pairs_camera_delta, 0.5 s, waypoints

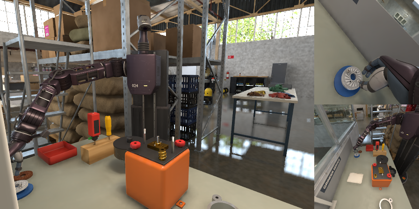R -501 244 583, 0 98 18, -41 16 -90, 17, tips 12 24 105, 20 54 106, 6 54 105, -8 34 55, -18 33 50. Base. Camera 409, 0 -98 -18

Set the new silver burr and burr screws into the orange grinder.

position x=+9 y=-6 z=-6 rotation rx=+0.0 ry=-9.5 rz=-1.4 grip=+47 thumb thumb_x=+0 thumb_y=-27 thumb_z=+0 index index_x=+0 index_y=+27 index_z=+0 middle middle_x=+0 middle_y=+27 middle_z=+0 ring ring_x=+0 ring_y=+0 ring_z=+0 little little_x=+0 little_y=+0 little_z=-1 | base forward=+0 left=+0 turn_left=+0.0
